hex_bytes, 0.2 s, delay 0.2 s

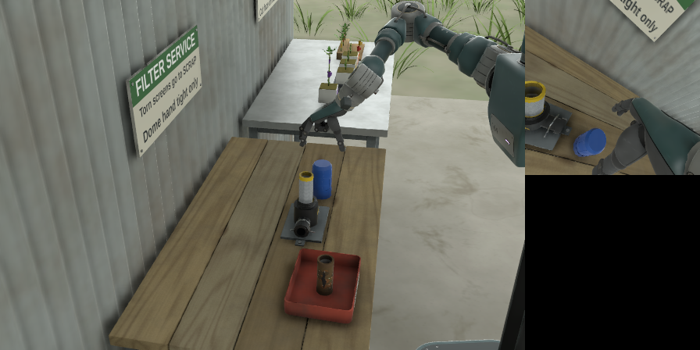R 154 731 1466, 1 100 -1, -92 1 39, 96, tips 15 -11 123, 23 105 124, 6 105 125, -10 40 66, -22 39 59. Camera 898, -1 49 87, 100 2 0

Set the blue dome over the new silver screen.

7FC7FF8177F57FA7F6000800800800800800800800800800800800800800800800
